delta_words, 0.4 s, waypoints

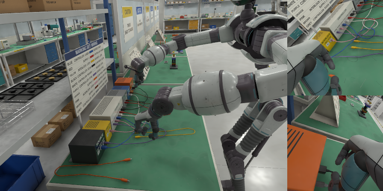R -79 611 1593, -17 99 2, 35 4 94, 11, tips 24 36 134, 26 80 135, 9 55 93. L -13 544 764, -1 100 -1, 77 0 -64, 10, tips 24 -37 133, 26 -80 136, 9 -54 93. Base. Camera 675, -2 40 92, 100 5 0

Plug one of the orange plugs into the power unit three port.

R right 75 up 33 away 4 tipnear 1 ccw 6 tipright 8 close 1t500501500i500501500m500500500 L left 79 down 36 near 4 cw 26t500500500i500501500m500500500 B500500500
